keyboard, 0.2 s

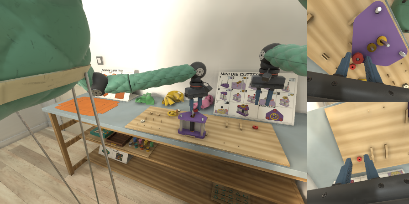R 480 266 619, 0 100 0, -89 0 46, 29. L 213 335 737, 0 100 -1, -98 0 -22, 33. Base. Camera 458, -2 36 93, 100 5 0

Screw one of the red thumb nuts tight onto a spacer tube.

L> f1 q25
